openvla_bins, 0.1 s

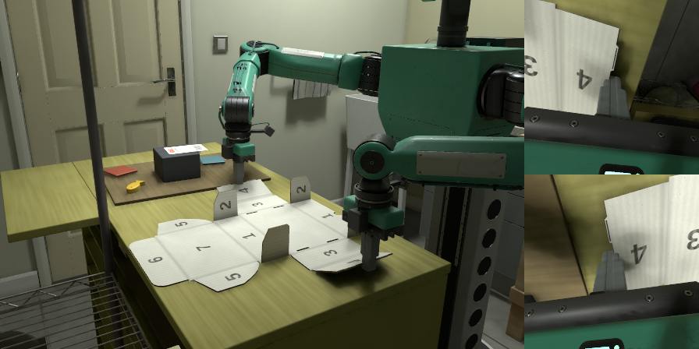R -66 22 1295, -1 94 33, 50 29 -82, 0. L 201 167 860, 1 95 30, 51 25 -82, 0. Base. Camera 463, 0 -95 -32

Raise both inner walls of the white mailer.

132 120 118 128 128 128 1 124 115 131 128 128 128 0 128 128 128
